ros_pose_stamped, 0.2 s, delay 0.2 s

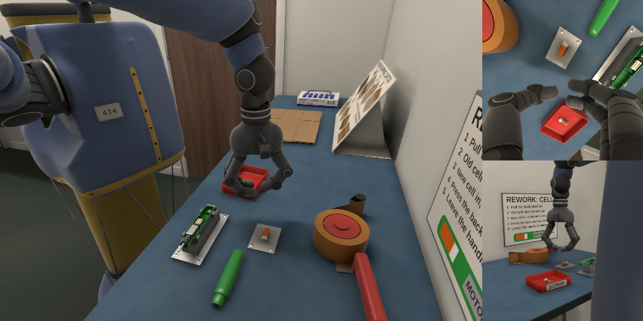R 593 67 87, 0 1 -100, -67 -74 -1, 13, tips 0 -18 159, 15 17 160, -15 16 160. Camera 907 -317 444, -60 64 -48, 74 67 -5
pose: {position: {x: 0.5929, y: 0.0671, z: 0.0868}, orientation: {x: -0.933, y: 0.359, z: 0.002, w: 0.007}}
gripper: {position: 0.0127}
thumb: {thumb_x: 0.0000, thumb_y: -0.0185, thumb_z: 0.1587}
index: {index_x: 0.0152, index_y: 0.0171, index_z: 0.1604}
middle: {middle_x: -0.0152, middle_y: 0.0163, middle_z: 0.1596}

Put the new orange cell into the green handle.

pose: {position: {x: 0.6415, y: 0.0283, z: 0.0760}, orientation: {x: -0.842, y: 0.539, z: -0.003, w: 0.005}}
thumb: {thumb_x: 0.0000, thumb_y: -0.0184, thumb_z: 0.1587}
index: {index_x: 0.0152, index_y: 0.0163, index_z: 0.1604}
middle: {middle_x: -0.0152, middle_y: 0.0159, middle_z: 0.1595}
